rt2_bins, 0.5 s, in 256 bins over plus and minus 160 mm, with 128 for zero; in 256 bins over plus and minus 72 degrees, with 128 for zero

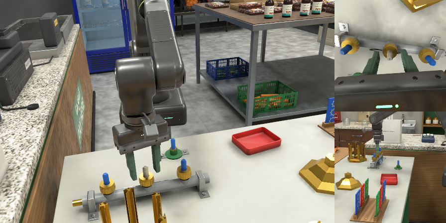R 628 -27 82, 0 0 -100, 36 -93 0, 46. Camera 1181 7 495, -90 4 -44, 7 100 -6

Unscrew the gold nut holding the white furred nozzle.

0 128 128 116 128 128 128 148
